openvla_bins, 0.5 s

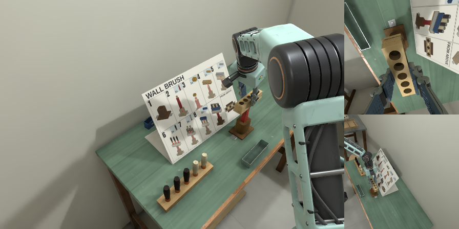R 292 -63 865, 29 51 81, -68 -48 55, 31. Base. Camera 751, -5 -72 -69

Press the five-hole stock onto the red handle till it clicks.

128 129 130 128 128 128 82 128 128 128
